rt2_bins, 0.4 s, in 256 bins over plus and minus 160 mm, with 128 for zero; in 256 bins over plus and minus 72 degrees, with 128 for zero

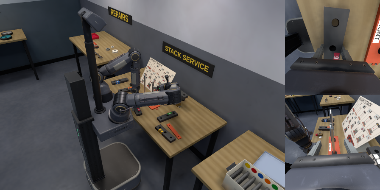R 512 -7 972, -1 91 -42, 100 0 0, 76. L 340 83 734, -1 0 -100, 98 -20 -1, 54. Base. Camera -383 -1133 1897, 45 68 -58, 84 -55 0

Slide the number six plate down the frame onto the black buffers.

0 128 128 128 128 128 128 79 128 128 137 128 128 128 151 128 128 128
